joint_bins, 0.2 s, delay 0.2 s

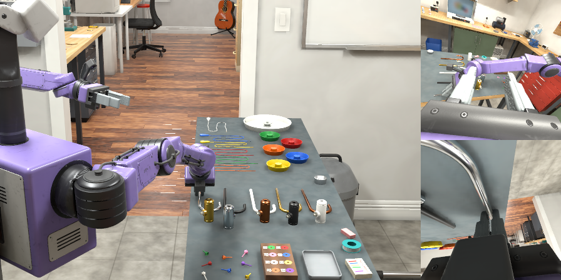R joints 93 -20 -11 28 -151 38 -51, 749 10 18, 48 37 -79, -61 79 0, 8. L joints 144 53 28 96 46 -63 101, 558 168 340, 22 -96 -15, -96 -24 12, 50. Torso joints 698. Camera -674 -1044 814, 77 55 -33, 58 -81 1

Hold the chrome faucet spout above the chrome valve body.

135 126 119 126 128 148 150 0 127 128 128 127 128 128 128 137 128
